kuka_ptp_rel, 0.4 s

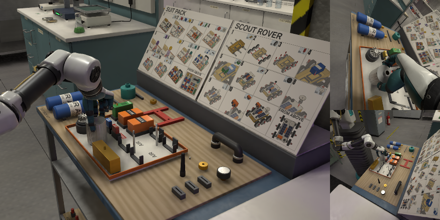R joints 0 38 110 51 -70 -19, 433 -337 68, 0 -1 -100, 85 52 0, 52, tips 15 13 124, 25 80 126, 6 80 125, -10 43 56, -22 42 51. Torso joints 445. Base. Camera -200 -1060 535, 73 54 -42, 59 -81 0

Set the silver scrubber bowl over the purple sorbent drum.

PTP_REL {A1 0.15, A2 -18.50, A3 2.49, A4 -41.75, A5 -7.19, A6 35.93}
GRIP(37.2)
SET_thumb({thumb_x 0.4, thumb_y -1.6, thumb_z 0.9})
